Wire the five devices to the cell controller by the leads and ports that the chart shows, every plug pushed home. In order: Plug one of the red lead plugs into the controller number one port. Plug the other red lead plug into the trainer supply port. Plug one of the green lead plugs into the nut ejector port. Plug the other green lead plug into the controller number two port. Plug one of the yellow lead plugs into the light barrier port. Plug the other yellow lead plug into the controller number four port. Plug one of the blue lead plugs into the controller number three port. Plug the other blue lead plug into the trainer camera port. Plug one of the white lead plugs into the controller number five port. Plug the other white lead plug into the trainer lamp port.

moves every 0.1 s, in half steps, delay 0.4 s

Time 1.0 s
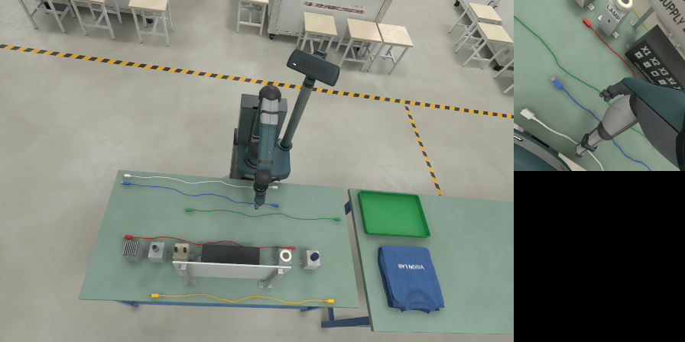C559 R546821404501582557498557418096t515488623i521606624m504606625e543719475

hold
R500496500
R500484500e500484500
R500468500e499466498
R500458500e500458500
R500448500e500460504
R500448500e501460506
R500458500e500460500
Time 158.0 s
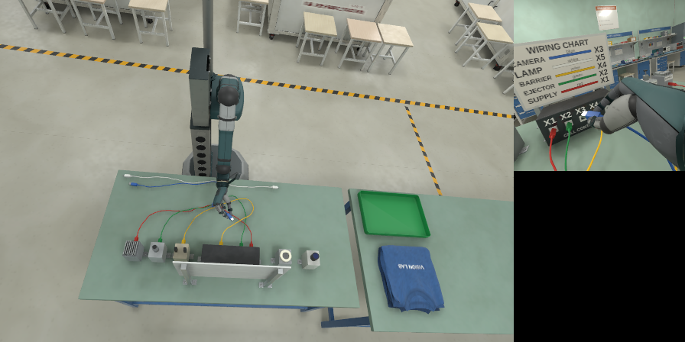C559 R509820374551551431431476432003t516534624i516558625m507545562e501728477

B568499478
Rt501514495i503484494 B564498477
B561498478
B558499482
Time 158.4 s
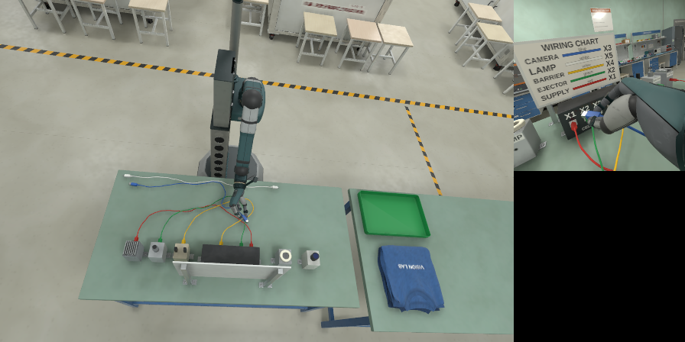C559 R528820372546551427426476437003t516534624i516558625m507545562e528728476

R503500501 B555499484
B551499483
B546499485
B540499487
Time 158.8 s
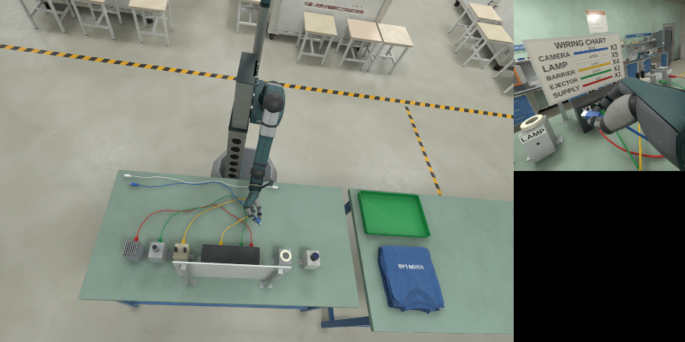C559 R547820369540551424421476443003t516534624i517558625m507545562e557728472

B535500489
B530500491
B524500492
B517500493
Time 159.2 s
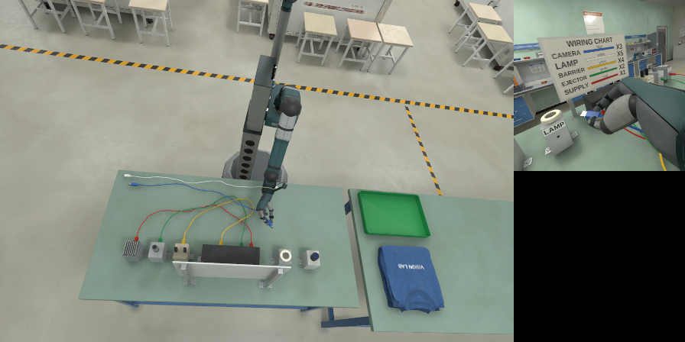C559 R559820367536551422419476447003t516534624i517558625m507545562e571728470

B511500495
B506500497
B504500494
B509500484
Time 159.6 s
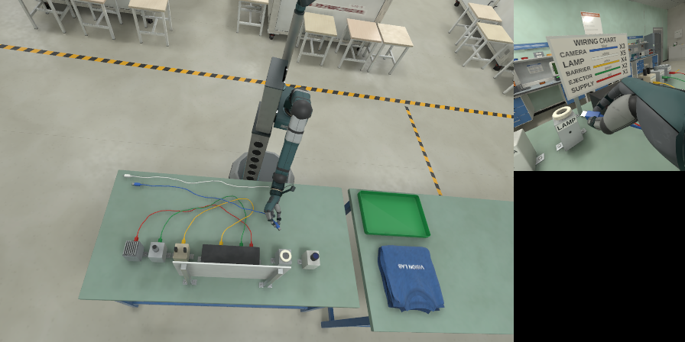C559 R568820365534551421417476449003t516534624i517558625m507545562e583728467

B517499470
R502500499 B525499458
B533498450
B538498442
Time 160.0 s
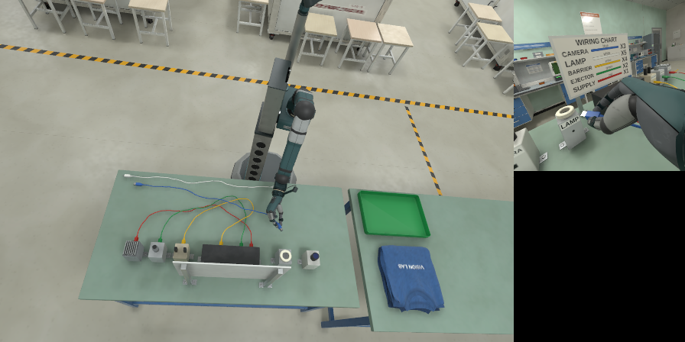C559 R568820364533551420416476450003t516534624i517558625m507545562e584728466

R500500500 B542497434
B545497429
Rt502515495i501485494 B547497428
R500500500500500500500 B546497428
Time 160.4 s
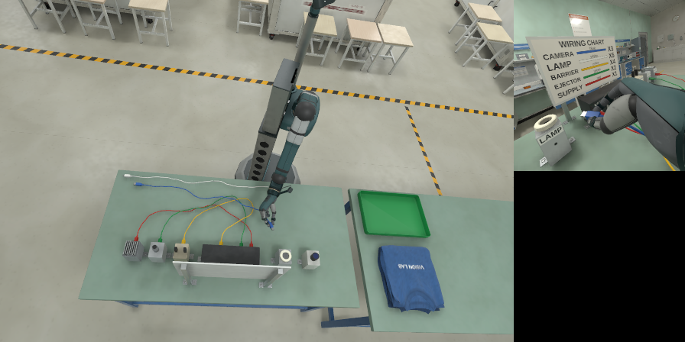C559 R557820365523551417411476461003t516534624i517558625m507545562e586728465

B544497430
B540497436
R500500500 B535498445
B529498455
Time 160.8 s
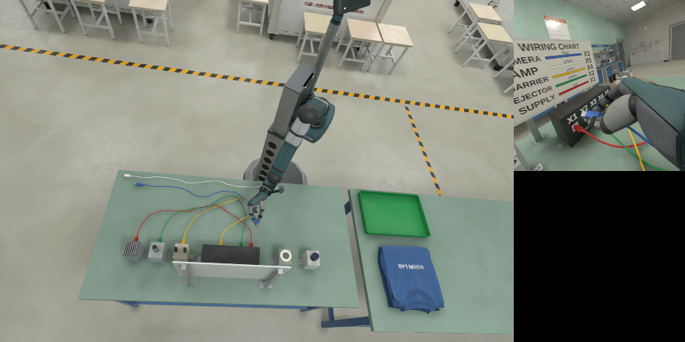C559 R537820370503551414404476483003t516534624i516558625m507545562e589728460

R500500500 B521499466
B513499479
R500500500
hold
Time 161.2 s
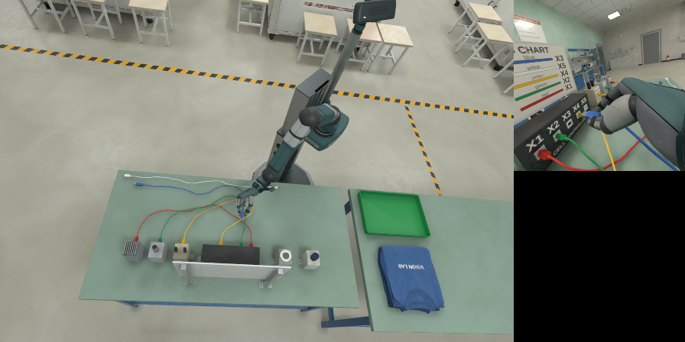C559 R522820378486551415403476501003t517534624i516558625m507545562e590728456

R500498500
hold
R503500499
hold
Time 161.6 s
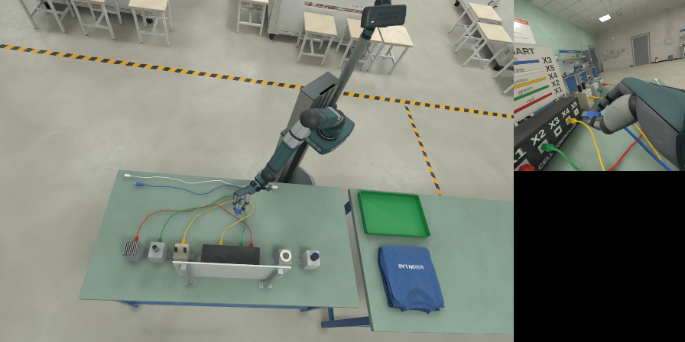C559 R519820379482551416403476506003t517534624i516558625m507545562e591728455

hold
hold
hold
R493520477501500492500
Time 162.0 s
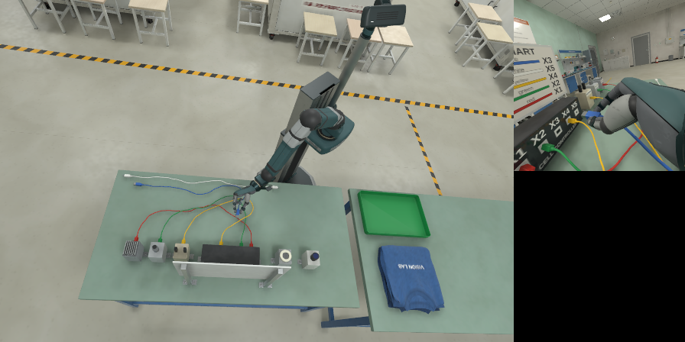C559 R519820380482551416403476506003t517534624i516558625m507545562e591728455

R485542453501500484500
R481562435502500475500t502516494i503483493
R477568426502500473500t502520493i504480492
R482560425502498480500t502523491i504477490
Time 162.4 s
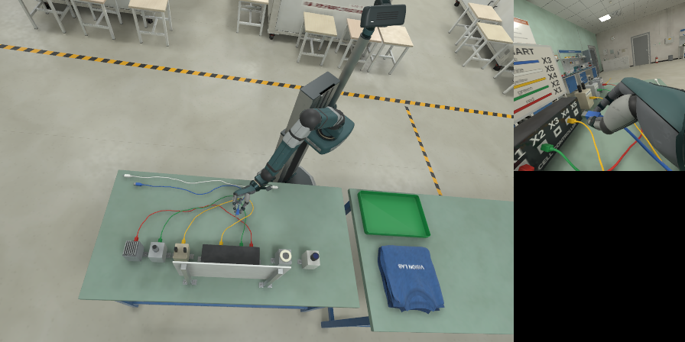C559 R519820380482551416403476506003t517534624i516558625m507545562e590728455

R488546433500498485500t503526489i504474487
R493530450501498492500t504529487i502470484
R496518465499498496500t506532485i504468482
R498510480
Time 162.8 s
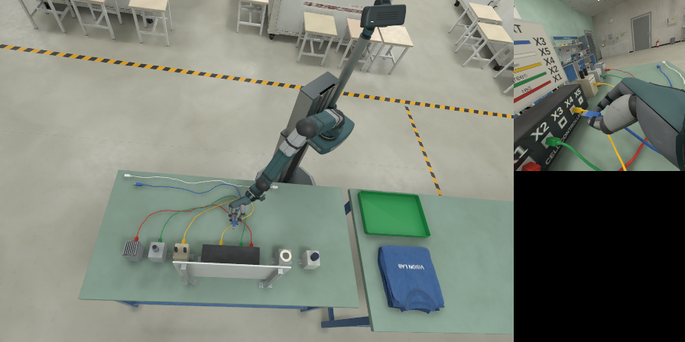C559 R515832366491554416400493506003t517534624i517558625m507545562e588740448

R497504491t505530486i505471484
R499502497t504523491i504477490m500501499
R501502498t503515495i503484494
Rt502514495i502485494
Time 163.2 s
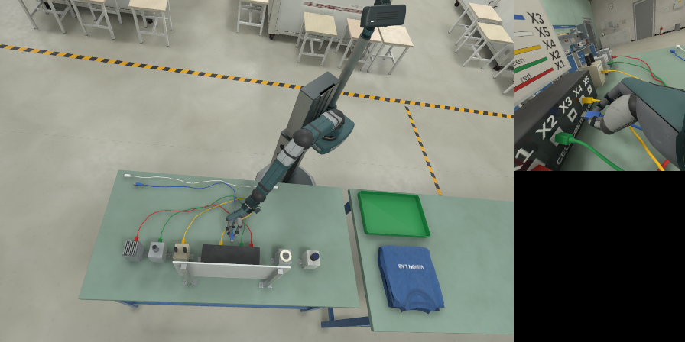C559 R514840354497554416400500504002t516534624i517558625m507545562e587751443

hold
Rm500499501
hold
hold
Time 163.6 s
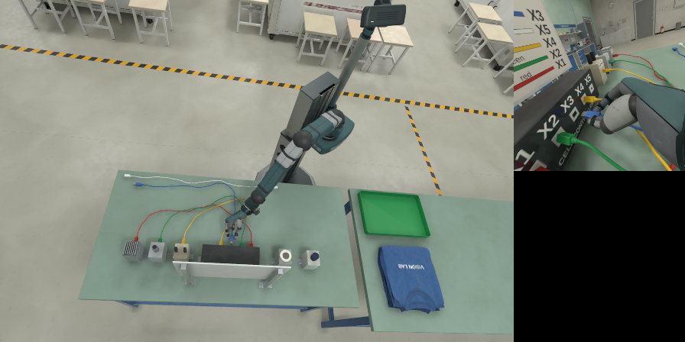C559 R514841353497554416400500504003t517534624i517558625m507546562e587752442

R498498493501500498500
R498498485
R499498483499500497500
R498500485
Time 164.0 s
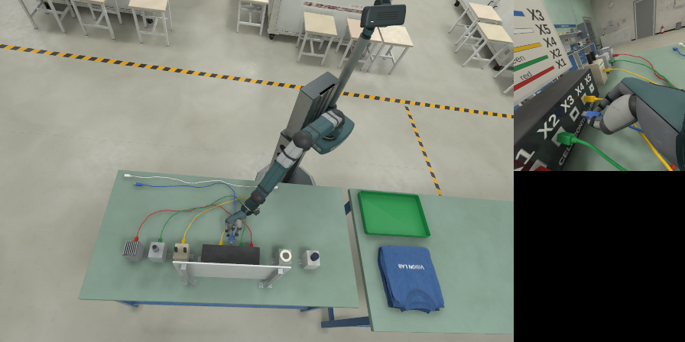C559 R514841353497554416400500504003t517534624i516558625m507545562e587752442

R500500487
R500500487500498500500
R502500492
R503500497
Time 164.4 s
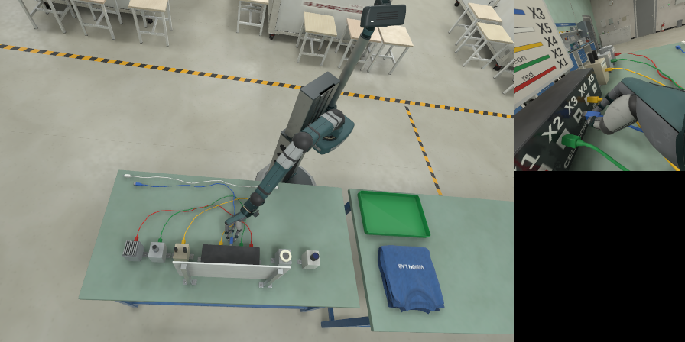C559 R513840350498554416400502503003t517534624i516558625m507545562e587754442

R503498499
R503498497
hold
R499500496t501516495i503483493
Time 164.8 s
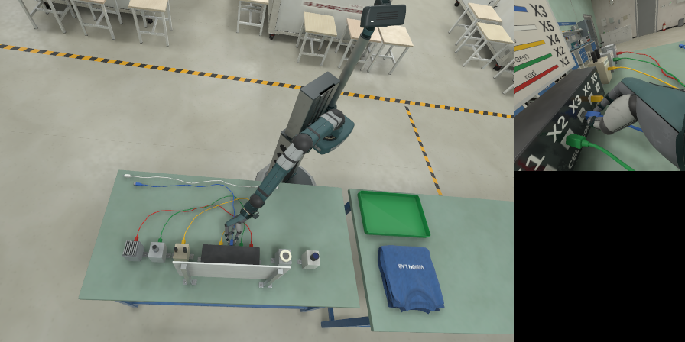C559 R514841348499554416400502503003t517534624i516558625m507545562e587755441

hold
R499500497t501520493i504480491
Rt501519493i503481492
Rt501520493i502480492
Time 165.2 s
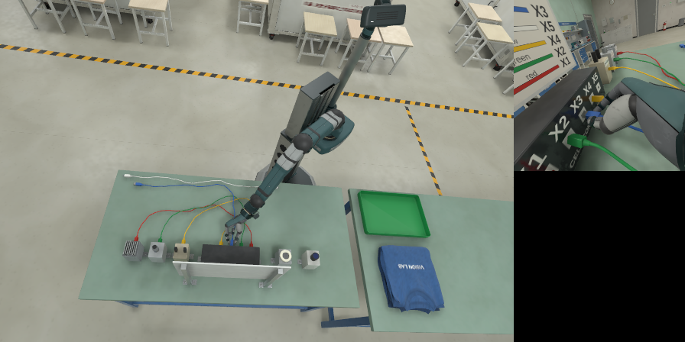C559 R514840347499554416400502502003t517534624i516558625m507545562e588755441

Rt502523491i502477489
Rt502516494i503483493
R501500498t502514495i503485494
R502500492501500498500t502516494i502483493
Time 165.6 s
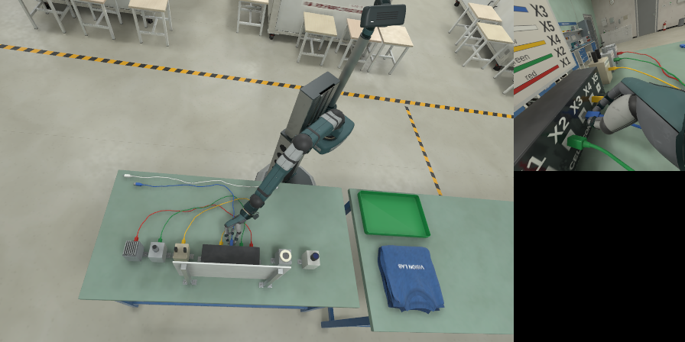C559 R513840347499554416400502502003t516534624i516558625m507545562e588756441

R504500487t502515495i503485494
R504500482t502518494i503482493
R504500480498498499500t503522492i504479491
R506500481t504525490i505475488
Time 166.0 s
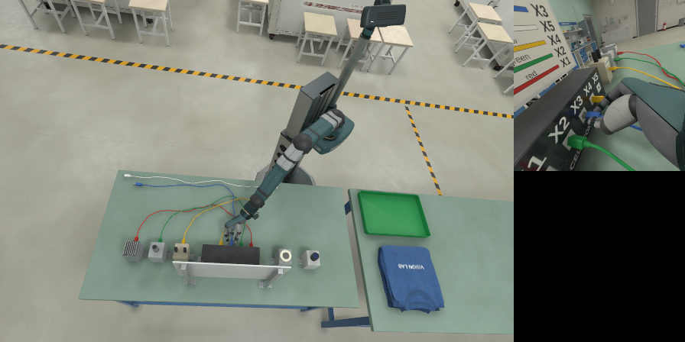C559 R513840347499554416400503502003t516533624i516558625m507545562e588756441

R507500479t505528488i506472486
R505500478500498500500t506530486i507469484
R505500478t505532485i507468483
hold
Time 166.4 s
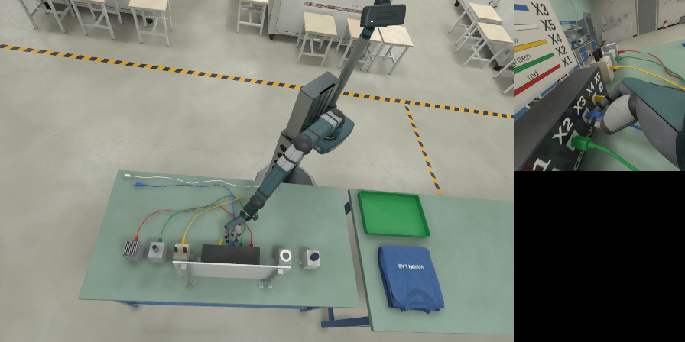C559 R514840345500553416400504502002t515534624i516558625m507545562e588757440

R504500480
hold
hold
R506500487
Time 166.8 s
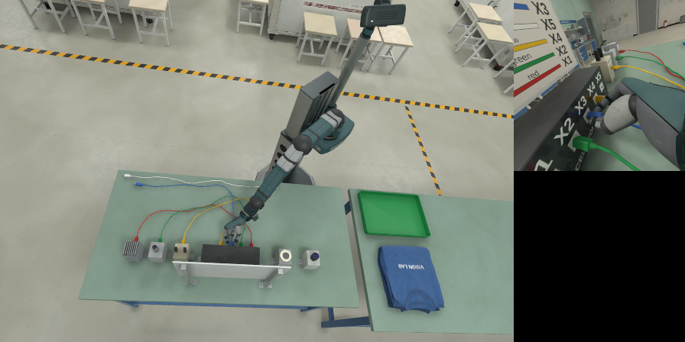C559 R513840345500554416400504502002t514535623i516558625m507545562e588758440

Rt504524490i505474488
R505500491t501508497i501491497
R501500496500500500500t500499500i500501500
R501500498t500497500i500503500
R500500500t500495500i500504500
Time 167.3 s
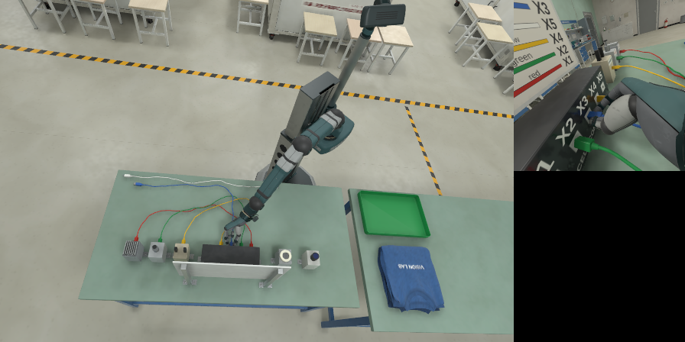C559 R513840344501554416400504502001t513536623i516559625m507545563e588758440

R499498502t502489501i500508500m500499505
R498494506500500500500t502491501i500508500m500499504
R498482520500502500500i500505500m500499508
R499468535500504500500i500501500m500500506
R502462540500504500500m499500506
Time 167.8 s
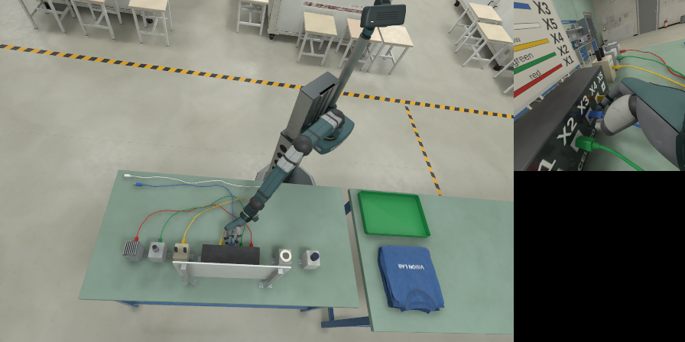C559 R514840343501554416400504502006t513533623i515563625m507545563e588758440

R502466534m500500502
R502478520500502500500m500500502
R503490509
hold
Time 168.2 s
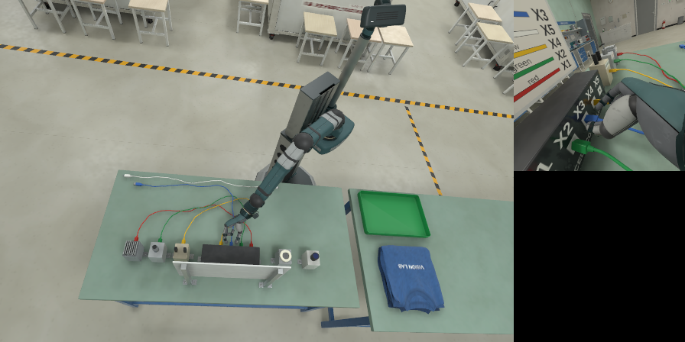C559 R513836348499554416400504504018t515524624i515570625m507543570e588752442

hold
hold
R529488515510492507500
R559476533520484515500
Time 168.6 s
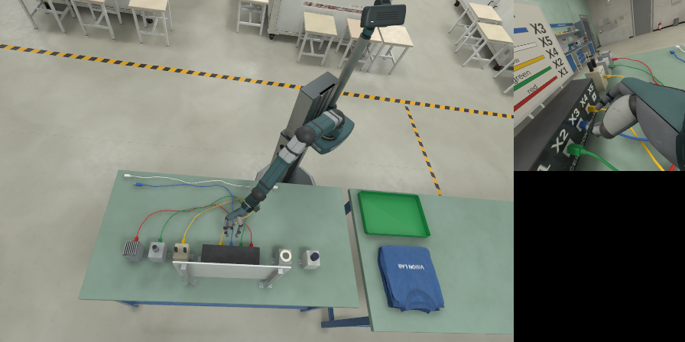C559 R513831353497553415400504505018t515524624i516570626m507543573e588745444

R582464547529478522500
R597462552534472525500
R605462554535468528500
R608462555535468528500
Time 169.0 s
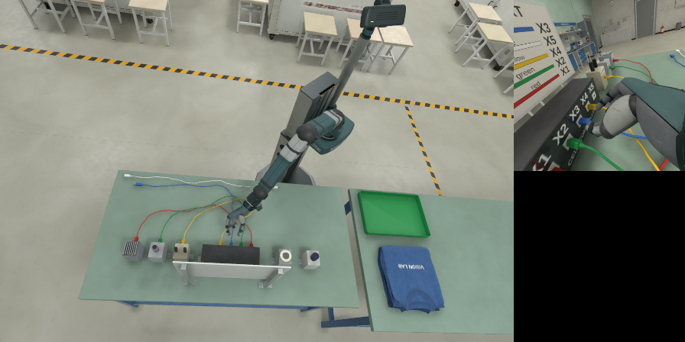C559 R519829357499559420400498500018t515524624i516570626m507543574e591738446

R608462555535466528500
R609462553535464528500
R607464553533464527500
R609464553533462527500
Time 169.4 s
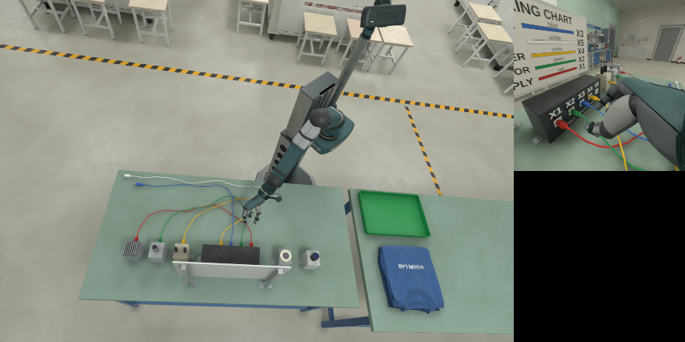C559 R540821371500578437405480476018t515524624i516570626m507543574e602719454

R607466553531460527500
R604466550530460526500
R598468548528462525500
R591472543524462524500
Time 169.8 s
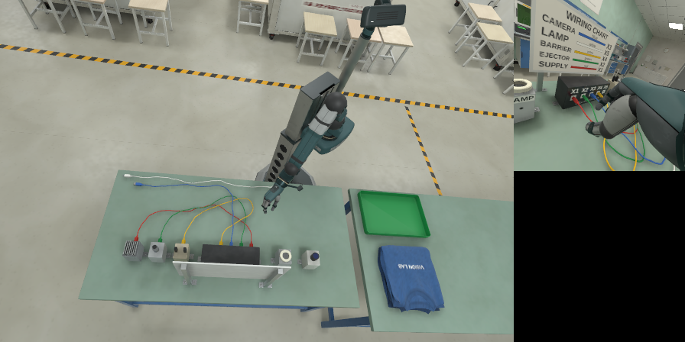C559 R563814384496590457421471446018t515524624i516570626m507543574e616704465

R576478537521468519500
R559482527515476513500
R534490513508486507500
hold
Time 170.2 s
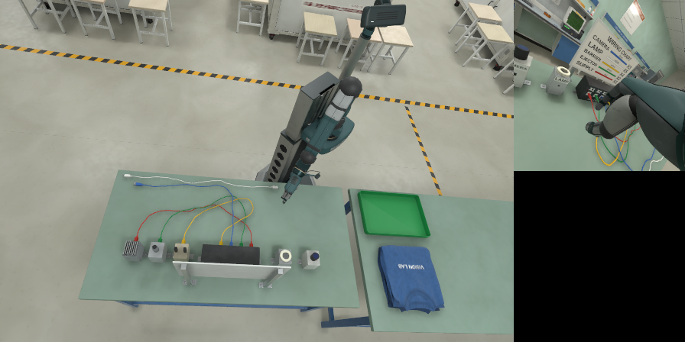C559 R581808395487595472443470423018t515524624i516570626m507543574e627696475

hold
hold
hold
hold
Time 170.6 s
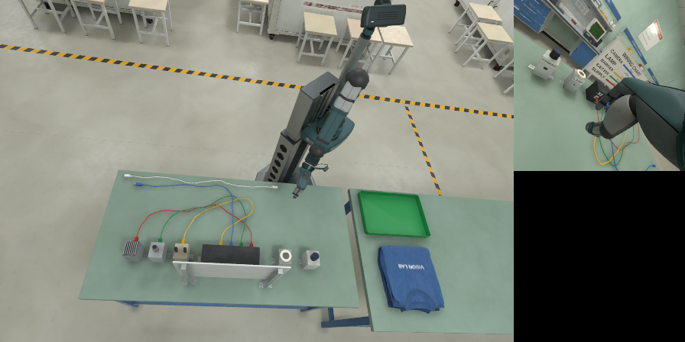C559 R590805400482596478458473413018t515524624i516570626m507543574e635692485

B498500503
B494500509
B487500517
B480500524
R499500502 B474500529
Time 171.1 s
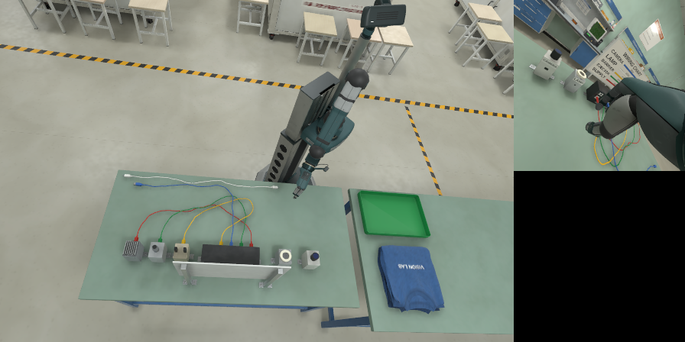C559 R591805400483596478459473413018t515524624i516570626m507543574e635692485

B468500536
R502500501 B463499544
B458499552
B454499558
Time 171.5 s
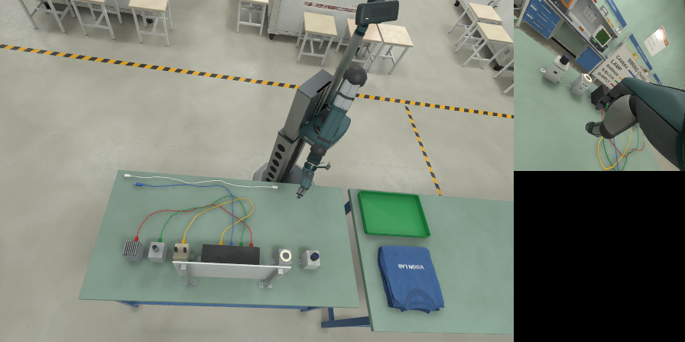C559 R595805401484596477466473410018t515524624i516570626m507543574e633692489

B451498565
R500500500 B448498571
B446498573
R500500500500498500500 B446498576
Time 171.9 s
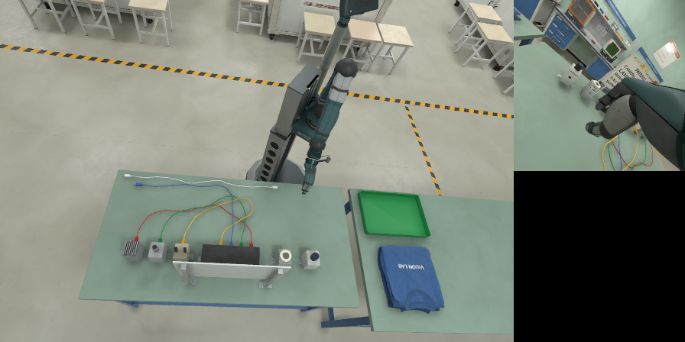C559 R602805408489596475481473406018t515524624i516570626m507543574e624692500

R501500499 B446497579
B447497579
R500500500500500500500 B448497575
B451498571
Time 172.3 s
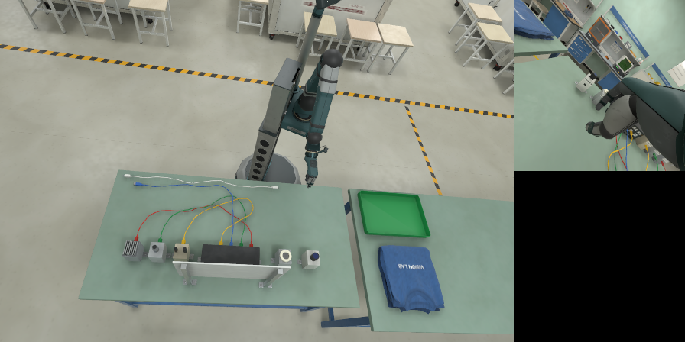C559 R607805418495596473503473404018t515524624i516570626m507543574e610692513

B454498568
B458498563
B462498556
R501500497 B468499548
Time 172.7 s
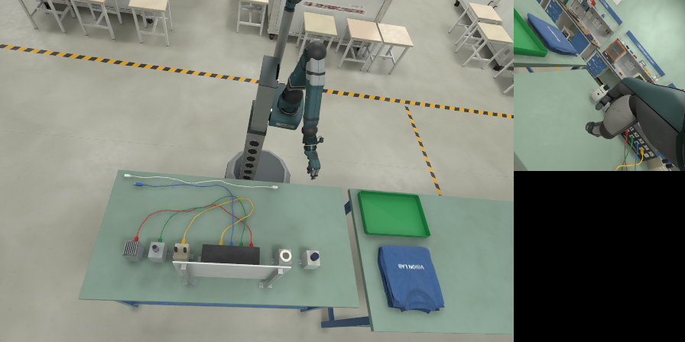C559 R612805431502596472528473408018t515524624i516570626m507543574e588692524

B474499538
B480499530
R500500500 B487500520
B493500511
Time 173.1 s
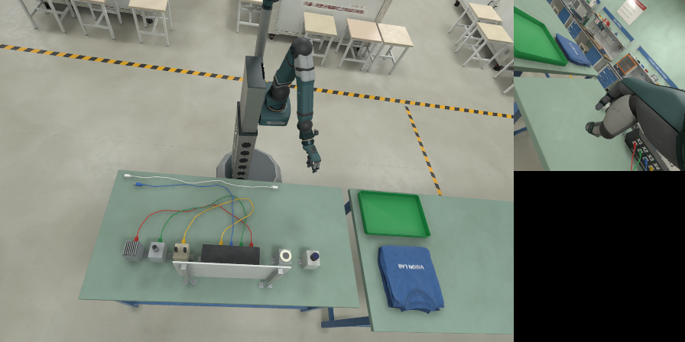C559 R614805440506596473542473414018t515524624i516570626m507543574e577692527

B495500502
B490500492
R498500499 B480500481
B470501470
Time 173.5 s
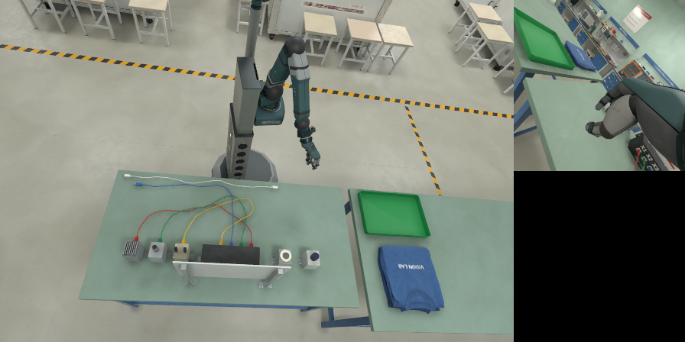C559 R614805444508596473549473417018t515524624i516570626m507543574e569692528

B461501460
R497500499 B453502453
B446503447
B440503442
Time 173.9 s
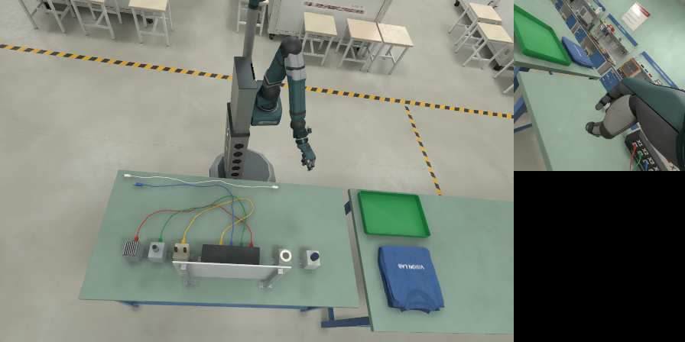C559 R601805439506596473545473415018t515524624i516570626m507543574e560692526

B436504439
B433504436
B433504437
R498498501500500500500 B433504437
